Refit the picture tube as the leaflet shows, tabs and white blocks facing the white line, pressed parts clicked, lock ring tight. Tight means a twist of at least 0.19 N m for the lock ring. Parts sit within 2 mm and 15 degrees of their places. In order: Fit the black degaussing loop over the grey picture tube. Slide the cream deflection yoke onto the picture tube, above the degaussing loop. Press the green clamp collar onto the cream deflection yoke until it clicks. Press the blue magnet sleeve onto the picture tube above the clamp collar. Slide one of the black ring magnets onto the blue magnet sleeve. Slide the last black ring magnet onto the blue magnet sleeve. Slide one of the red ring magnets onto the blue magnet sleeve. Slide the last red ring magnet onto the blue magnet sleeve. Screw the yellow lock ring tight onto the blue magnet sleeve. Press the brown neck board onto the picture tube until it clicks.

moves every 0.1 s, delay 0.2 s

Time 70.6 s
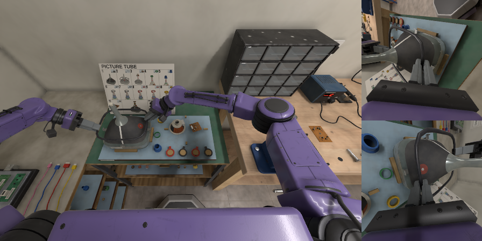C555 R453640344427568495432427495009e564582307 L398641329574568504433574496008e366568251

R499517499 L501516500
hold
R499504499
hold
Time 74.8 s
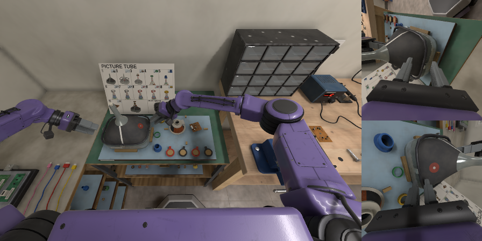C555 R464636343429570496430429496017e575577305 L392634329567574504426568496047e365567248

R562445467500500486500 L521416500498499539500e505470498
R563446465500499485500 L527417502499499542500e514451513
R564448465500499485540 L534420503499500543500e526433523
R567450466500499484540 L546429507499500537500e537424530
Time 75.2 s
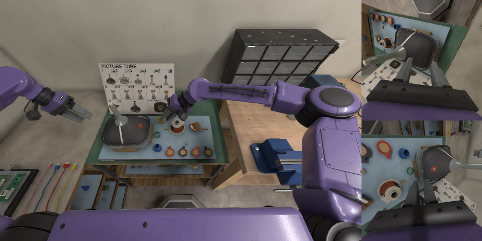C555 R482619334438579497421438496017e590561299 L397609329537593502407537494047e366560245

R570454467500499484532 L559441511499500529500e547425534
R574458469500499484500 L571459515499500518500e550438537
R576463472500500484500 L579477518
R579468475500500484500 L583495519
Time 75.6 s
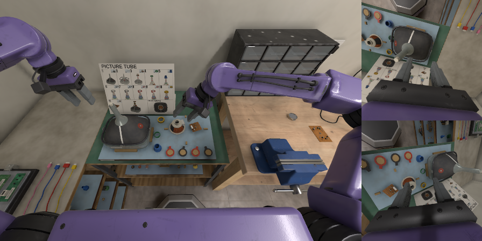C555 R505604323453588498412453495060e603550286 L414589333501600500400501494047e377538255

R581472477500500484500e537498452 L584508520e548477541
R584476479500499484500e535506453 L582521519e546487542
R585477480500499484500e532511454 L579532518e544496542
R585479481500499484500e528514455 L574543516e543503542
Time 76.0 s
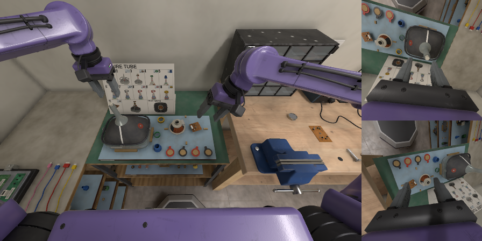C555 R530595317467594499406467495060e615549271 L439591339499600499400499494047e393529268

R585479481500500484500e525517457 L569552515e542509541
R585479481500500484500e522520460 L566558513e542514540
R585479481500500484500e519523463 L563561513e543519540
R583480482499499484500e515524467 L562563512e545523538
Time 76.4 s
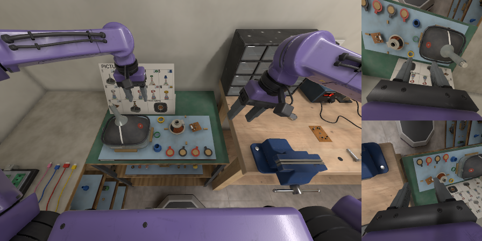C555 R552589312480598500402480495060e624554257 L458603343499600499400499494047e406530280

R578481483500499485500 L561563512e547528536
R563485487500499487500 L560565512e549533534
R546488491500500490500 L557565512e550537531
R527493495 L549563510e545538526
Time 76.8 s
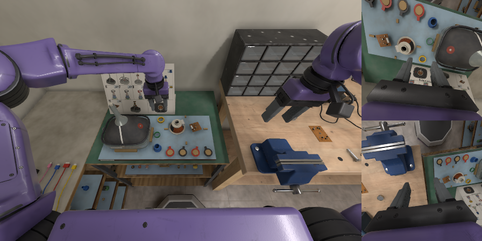C555 R575584307494600500400494494060e629562248 L476622347499600499400499494047e421537292

R514496498 L539560508e537537521
L525550506
L513539503
L505525502
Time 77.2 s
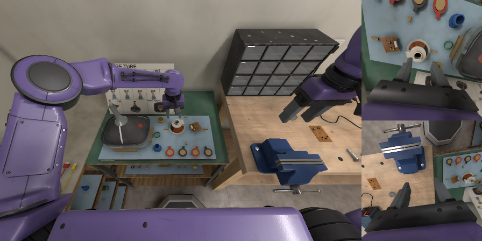C555 R582582305499600500400499494060e629564246 L490640349499600499400499494047e434548299

hold
hold
L499502501
hold
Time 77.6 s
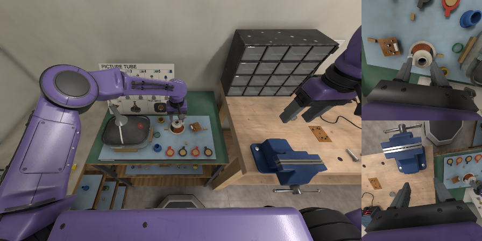C555 R583582305500600500400500494060e629564246 L491646350500600500400500494047e436552301

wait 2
L499505500
L499511500
L499516499
L499517499
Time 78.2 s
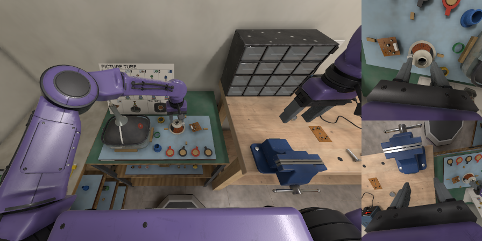C555 R583582306500600500400500494060e629564246 L491647350500600500400500494047e436552301

L499513499
hold
hold
L500501500
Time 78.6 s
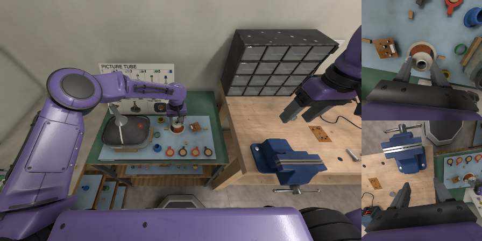C555 R583582305500600500400500494060e629563246 L491652350500600500400500494047e436555302

hold
L500500500500500500460
L500500500500500500460
L500500500500500500464
hold
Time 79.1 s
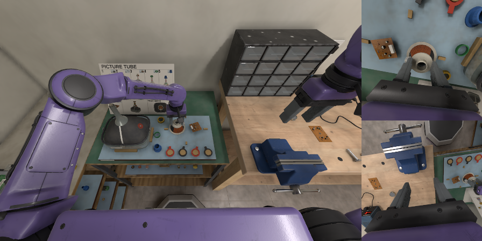C555 R583582305500600500400500494060e629564246 L491652350500600500400500494028e437555302

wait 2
L500491500
L498480500500501500500
L493460499500509500500e483481493
L485442497500518500500
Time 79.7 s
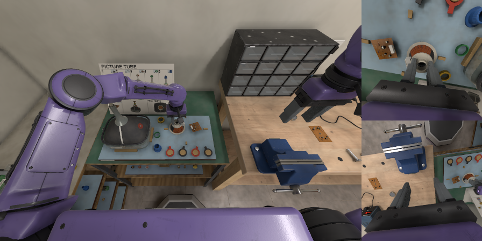C555 R583582305500600500400500494060e629564246 L491651349500600500400500494028e436554301

L474428494500528500500
L464422493500535500500e451468479
L457420492500542500500
L453420491500546500500
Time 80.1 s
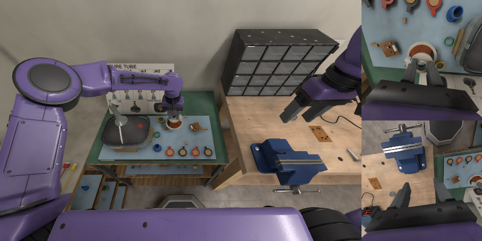C555 R583582305500600500400500494060e629563246 L483629348500600500403500522028e427544297

L451420490500549500500
L451420490500550500500e450486472
L450421489500549500500e454491472
R500500499 L448423489500547500500e458494473
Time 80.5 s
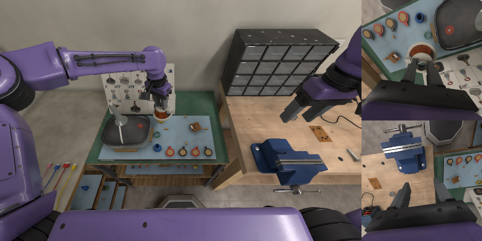C555 R583582305500600500400500494060e629563246 L471608346500600500421500561028e411538289

L443427489500548500500e460497472
L438433488500550501500e461500472
L433448487500552501500e460508473
L430463487500553501500
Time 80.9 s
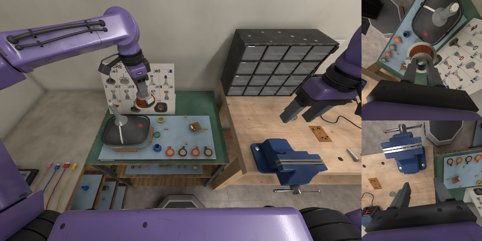C555 R583582305500600500400500494060e629563246 L452584342501600500466500594028e398536280

L430483487500550500500
L433498488500545500500
L448516490500533500500
L465529493500520501500
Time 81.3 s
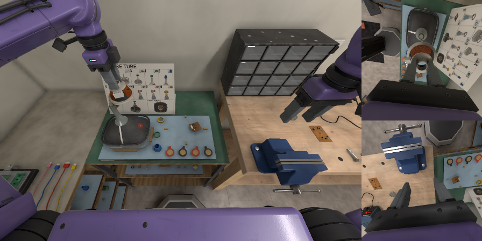C555 R583582305500600500400500494060e629563246 L432579338501600500516500599028e385542272

L482540496499510501500e482527494
L492544498
L497541499
L499534499
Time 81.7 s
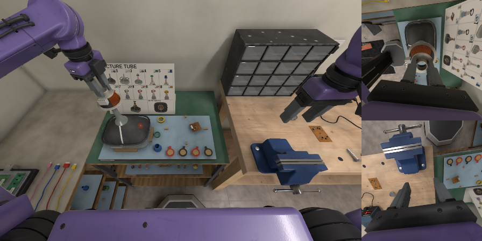C555 R583582305500600500400500494060e629563246 L425590337500600500529500596028e379550269

L500523499
hold
hold
hold
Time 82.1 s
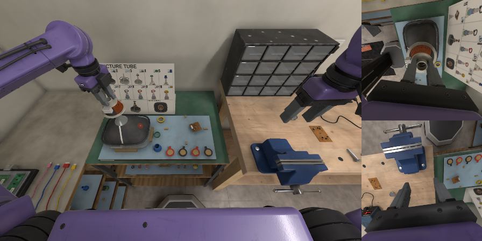C555 R583582305500600500400500494060e630563246 L425597337500600500529500596028e377554269

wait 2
L500500499
L500502499
L500504499
L500506499
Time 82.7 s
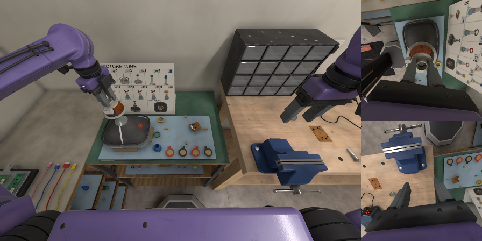C555 R583582305500600500400500494060e629563246 L425598337500600500529500596028e377554269

L500507499
L500507499
L500506500
L500503500
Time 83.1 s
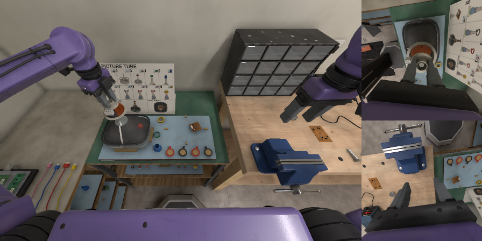C555 R583582305500600500400500494060e629563246 L425600336500600499529501596028e376555269

hold
hold
hold
L500506499
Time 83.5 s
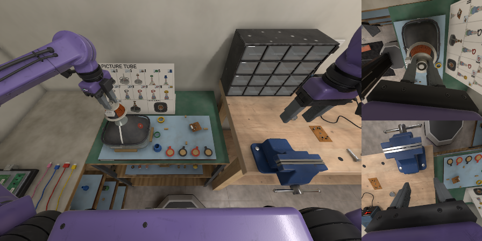C555 R583582305500600500400500494060e629563246 L425601337500600500529500596028e376555269

L500515499
L500526499
L500533500
L500533500e496515501
L500529500
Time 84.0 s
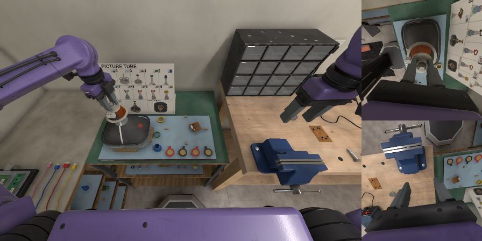C555 R583582305500600500400500494060e629563246 L425608336500600500529500596028e376557269

L500522499
L500515499
L500509499
hold
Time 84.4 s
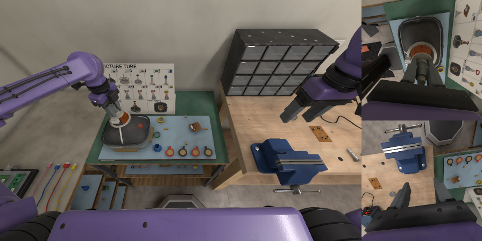C555 R583582305500600500400500494060e629563246 L425615336500600500529501596028e375561269

hold
hold
L500501500500500500519
hold
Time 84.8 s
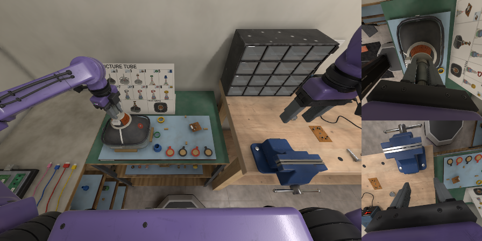C555 R583582305500600500400500494060e629563246 L425617336500600500529500596028e375561269

hold
hold
hold
hold
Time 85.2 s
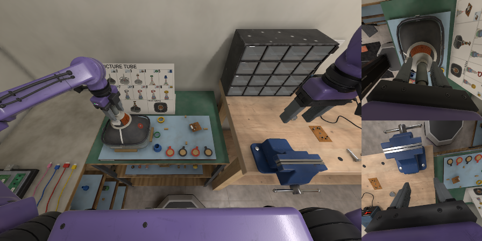C555 R583582305500600500400500494060e629563246 L425617337500600500529500596047e375562269

L500491500
L500479500
L500458500
L502442500500499500500
L509439499500489500500e510474502
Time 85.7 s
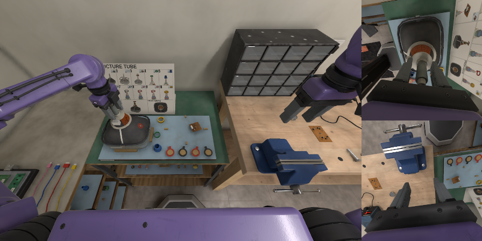C555 R583582305500600500400500494060e629563246 L425613337500600500529500596047e375560269

L520447499500477500500
L533463499500462500500
L543478500500451500500
L546490500499443500500e526470514
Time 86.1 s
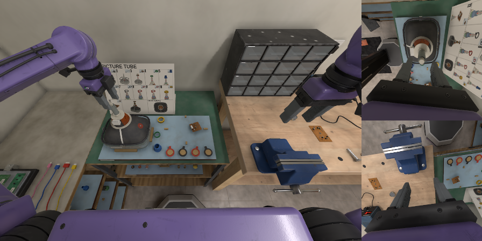C555 R583582305500600500400500494060e629563246 L431595337500600500505500600047e379551270

L544498500500439500500e526472513
L539505499500438500500e524477511
L534511500500437500500
L530520500500436499500
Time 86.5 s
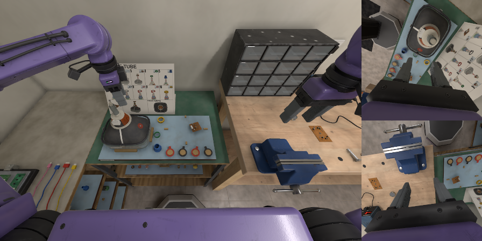C555 R583582305500600500400500494060e629563246 L444594337499600500446500584047e386542275

L527527500500436499500e521484507
L524535500500436499500e520487508
L521542500500436500500e520490510
L519550500500436500500e522492512
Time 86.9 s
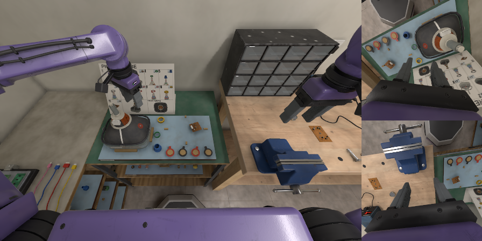C555 R583582305500600500400500494060e629563246 L453602337500600500405500532047e393537277

L516556500501437500500e523495514
L514559499501437500500e525497515
L512559499501437500500e527498515
L510557499501437500500e529499516
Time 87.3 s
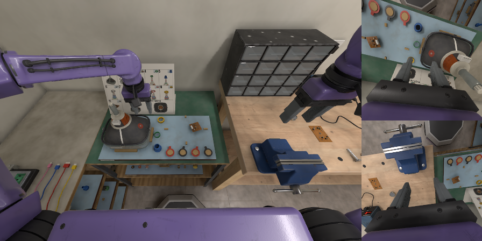C555 R583582305500600500400500494060e629564246 L458619337499600500406499467047e401535281

L509557500501437499500
L509559500501437499500
L509561500501438499500e539506521
L508560500500443500500e539511521
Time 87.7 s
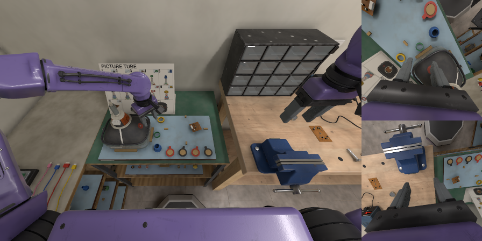C555 R583582305500600500400500494060e629563246 L460634337499600500439500421047e410534286

L507556500500451500500e536514520
L504548500500466500500e528516517
L503539500501480499500e518515513
L501525499
